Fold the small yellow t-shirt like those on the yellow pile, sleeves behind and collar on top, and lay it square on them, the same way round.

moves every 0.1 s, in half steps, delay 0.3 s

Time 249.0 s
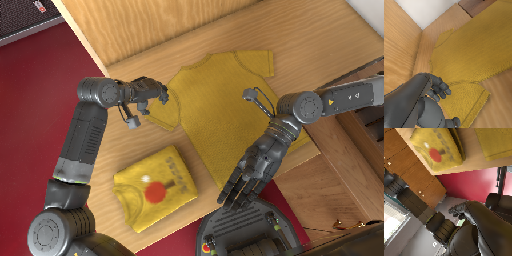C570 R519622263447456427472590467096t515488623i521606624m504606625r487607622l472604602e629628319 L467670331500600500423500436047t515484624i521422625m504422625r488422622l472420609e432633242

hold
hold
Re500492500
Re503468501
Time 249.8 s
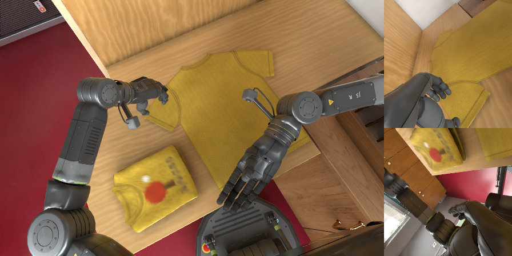C570 R519622263447457427472590467096t515488623i521606624m504606625r487607622l472604602e629626319 L467671330500600500423500436047t515484624i521422625m504422625r488422622l472420609e432633242

Re492436492
Re492436490
Re491438489
hold
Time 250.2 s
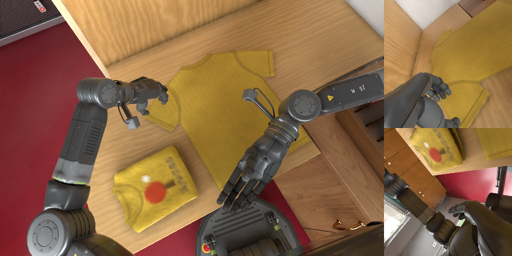C570 R519622263447456427471590467096t515488623i521606624m504606625r487607622l472604602e630613318 L467671330500600500423500436047t515484624i521422625m504422625r488422622l472420609e432633242

hold
hold
R502498499
hold
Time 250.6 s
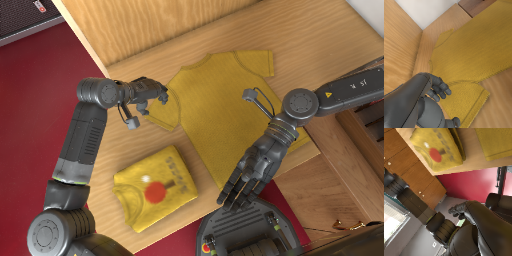C570 R519622263447457427471590467096t515488623i521606624m504606625r487607622l472604602e628602317 L467670330500600500423500436047t515484624i521422625m504422625r488422622l472420609e432633242

Rt500502501i500498501m500498500r500498500l500499501
Rt500507501i500493501m500492500r500492500l500495503
R499496498497502499500t500511501i500489501m500488500r500488500l500492504
R496496502497504497500t500512501i500487500m500488500r500488500l500492504
R494494502494504496500t500512500i500489500m500488500r500488500l501492504
R494494502493506494500t500512500i500488500m500488500r500488500l501493503
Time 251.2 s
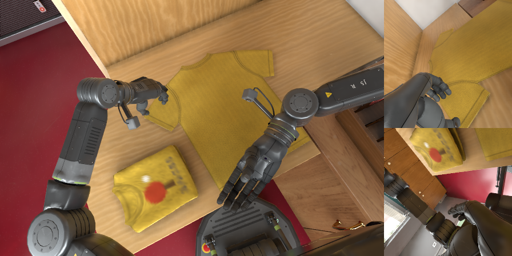C570 R519622263447457427472590467094t515492624i521600625m504602625r488602622l472602604e628602317 L467670330500600500423500436047t515484624i521422625m504422625r488422622l472420609e432633242

R493494503491508493500t500512500i500488500m500488500r500488500l501490502
R489492505491508493500t500512500i500488500m500488500r500488500l500488501e496494500
R487492505488510492500t500511500i500494500m500490500r500494500l500489500e496492500
R486492508487512490500t500503500i500495500m500495500r500495500l499495500
